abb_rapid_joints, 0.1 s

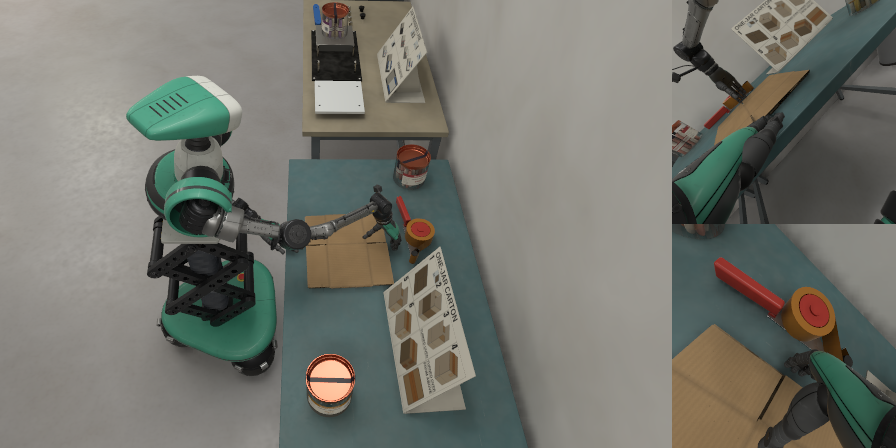R joints 72 9 -54 42 43 -78 29, 649 -111 797, -39 2 -92, 92 -5 -39, 96, tips 15 -12 123, 21 106 124, 4 106 125, -12 107 122, -28 103 103. L joints -15 15 -57 126 -37 -61 37, 257 -68 736, 16 -8 -98, -91 38 -18, 30, tips 55 -104 74, 27 -144 97, 4 -153 102, -18 -145 97, -40 -122 87. Torso joints 231. Base. Camera 280 -1173 2209, 12 63 -77, 99 -14 4
T_ROB_R: MoveAbsJ [72.1,8.8,-53.8,42.3,43.0,-77.8,28.7], vmax, fine, tool0;
T_ROB_R: g_MoveTo 96.0;
T_ROB_R: Set_thumb [14.8,-12.0,123.1];
T_ROB_R: Set_index [21.5,105.9,123.8];
T_ROB_R: Set_middle [3.9,106.2,125.0];
T_ROB_R: Set_ring [-12.3,107.2,121.8];
T_ROB_R: Set_little [-27.6,103.2,102.9];
T_ROB_L: MoveAbsJ [-14.7,15.2,-56.6,125.9,-37.3,-60.5,37.0], vmax, fine, tool0;
T_ROB_L: g_MoveTo 29.6;
T_ROB_L: Set_thumb [55.2,-103.9,74.3];
T_ROB_L: Set_index [26.6,-143.6,96.5];
T_ROB_L: Set_middle [3.9,-153.4,101.9];
T_ROB_L: Set_ring [-17.6,-144.8,97.4];
T_ROB_L: Set_little [-39.5,-121.6,87.0];
Set_torso [230.7];
Set_base [0.0,0.0,0.0];

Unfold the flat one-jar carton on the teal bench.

T_ROB_R: MoveAbsJ [71.8,8.7,-53.9,42.2,42.8,-77.3,28.8], vmax, fine, tool0;
T_ROB_R: Set_thumb [14.8,-11.9,122.6];
T_ROB_R: Set_middle [4.0,105.9,124.8];
T_ROB_R: Set_little [-27.9,104.9,101.8];
T_ROB_L: MoveAbsJ [-14.6,15.3,-56.4,125.3,-37.2,-59.9,37.3], vmax, fine, tool0;
T_ROB_L: g_MoveTo 30.1;
T_ROB_L: Set_thumb [55.3,-103.9,74.2];
T_ROB_L: Set_index [26.6,-143.6,96.6];
T_ROB_L: Set_ring [-17.9,-145.3,97.4];
T_ROB_L: Set_little [-40.0,-124.0,84.6];
Set_base [0.0,0.1,0.0];
